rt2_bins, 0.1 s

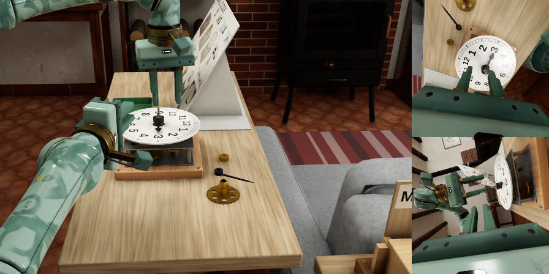R 446 32 948, 31 95 -2, -1 -2 -100, 14. L 519 142 931, 1 0 -100, -99 -16 -1, 36. Base. Camera 534 -768 1304, 7 89 -46, 100 -7 1

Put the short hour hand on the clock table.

0 128 128 128 128 128 128 223 124 130 124 128 128 119 171 128 128 128
